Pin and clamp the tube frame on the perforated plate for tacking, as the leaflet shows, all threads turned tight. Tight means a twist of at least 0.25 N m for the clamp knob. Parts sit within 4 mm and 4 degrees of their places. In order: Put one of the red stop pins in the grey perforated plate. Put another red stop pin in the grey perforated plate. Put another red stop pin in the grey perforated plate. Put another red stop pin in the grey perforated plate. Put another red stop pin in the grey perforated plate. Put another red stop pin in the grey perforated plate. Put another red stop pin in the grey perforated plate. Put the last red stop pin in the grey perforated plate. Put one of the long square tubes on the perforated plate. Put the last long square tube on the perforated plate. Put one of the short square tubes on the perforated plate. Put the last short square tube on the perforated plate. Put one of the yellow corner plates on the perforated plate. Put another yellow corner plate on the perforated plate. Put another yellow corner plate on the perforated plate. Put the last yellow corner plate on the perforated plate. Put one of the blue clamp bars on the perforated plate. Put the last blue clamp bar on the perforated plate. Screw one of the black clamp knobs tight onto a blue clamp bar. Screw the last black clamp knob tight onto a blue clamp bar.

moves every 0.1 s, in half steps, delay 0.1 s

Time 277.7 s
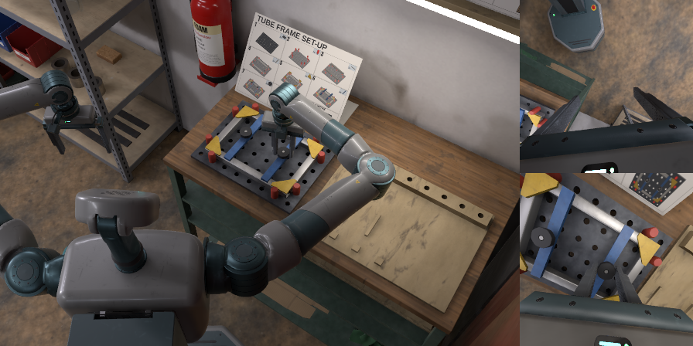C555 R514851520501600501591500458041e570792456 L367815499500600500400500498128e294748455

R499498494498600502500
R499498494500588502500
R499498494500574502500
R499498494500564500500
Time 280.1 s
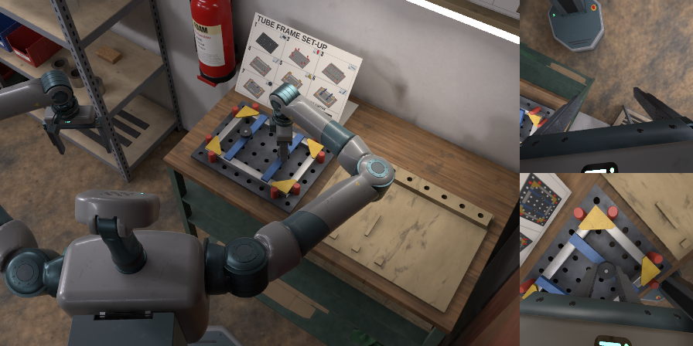C555 R514852520500600500499500400040e570794456 L367815498500600500400500498128e294748455

R500498498500528500500
hold
hold
hold
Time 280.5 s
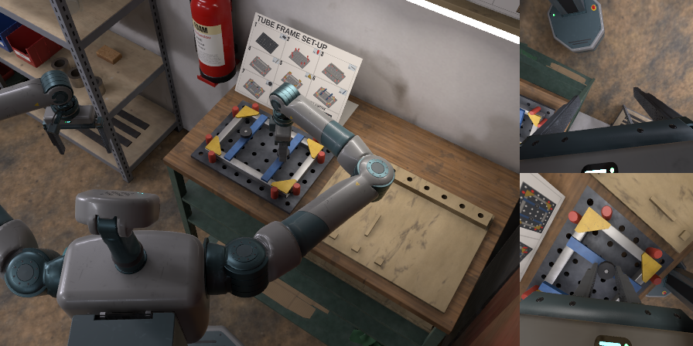C555 R514852520500600500489500401040e570794456 L367815498500600500400500498128e294748455

hold
R498498498500504500511
hold
hold
hold
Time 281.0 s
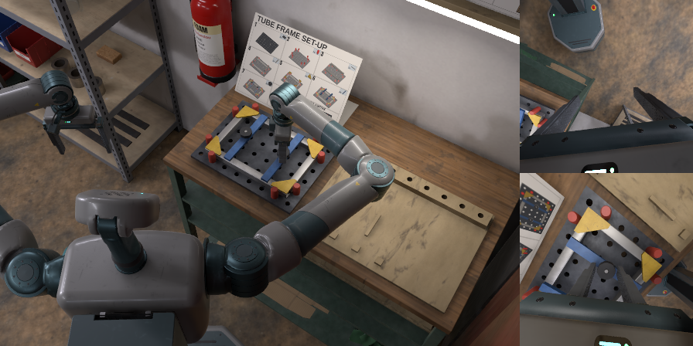C555 R514852520500600500487500401051e569794456 L367815498500600500400500498128e294748455

R500488498
R500470498
R500438498
R498402498
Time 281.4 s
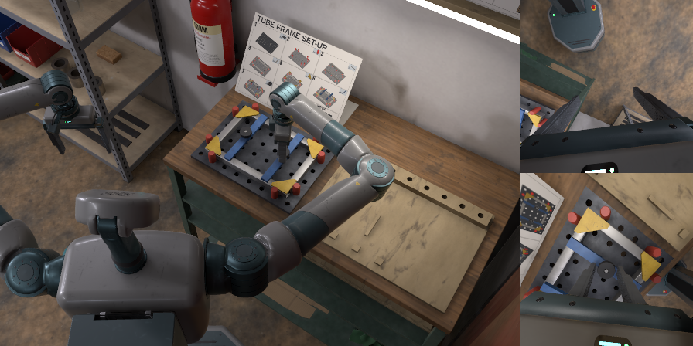C555 R514849520500600500487500401051e569792456 L367815498500600500400500498128e294748455

R495372506
R488350521e472422537
R480354538e459396544 Le502498502
R474372554e451378545
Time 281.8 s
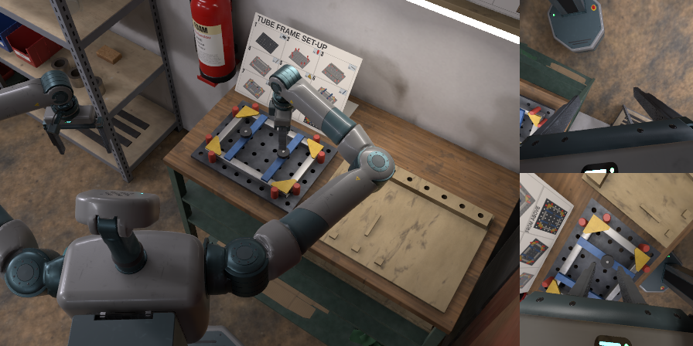C555 R513828522500600500487500401051e566780461 L367815498500600500400500498128e294748455

R474406556e447394543
R479436544e456424532
R487464527e472458519
R495484512
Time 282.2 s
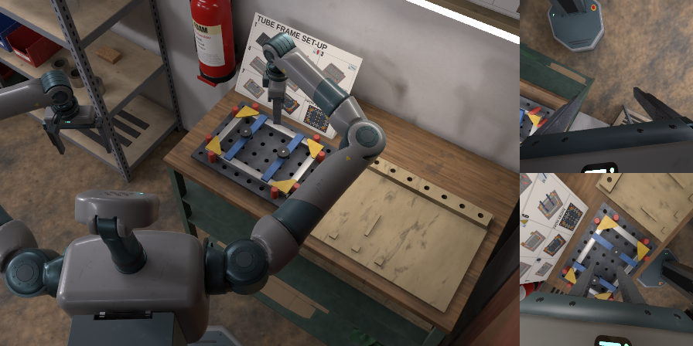C555 R509813531500600500487500401051e559765466 L367815499500600500400500498128e294748455

hold
hold
hold
hold
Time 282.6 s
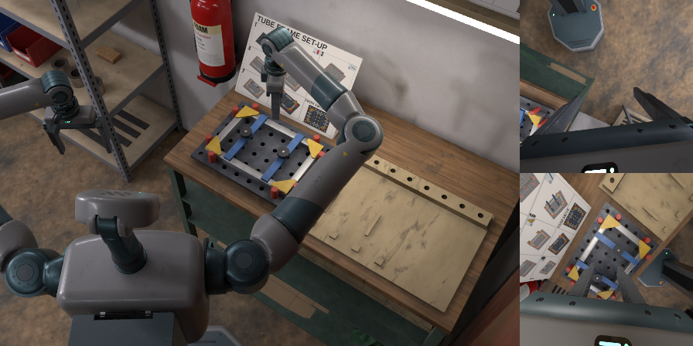C555 R509811532500600500487500401051e559765466 L367815498500600500400500498128e294748455

hold
R500498498
hold
hold
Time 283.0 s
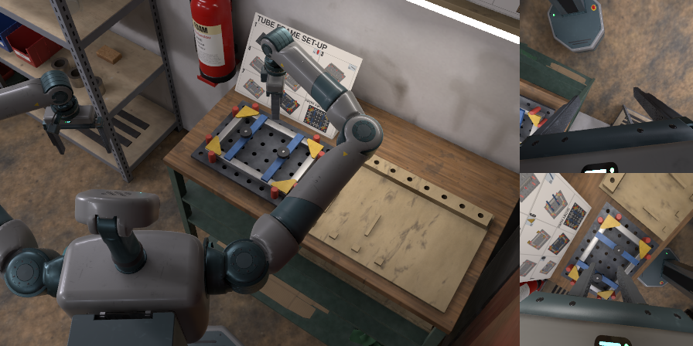C555 R508812532500600500487500401051e559765466 L367815498500600500400500498128e294748455

hold
hold
hold
hold
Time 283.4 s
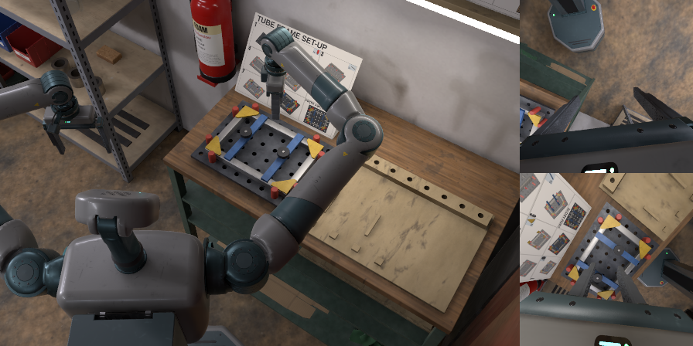C555 R509812532500600500487500401051e559765466 L367815498500600500400500498128e294748455

done
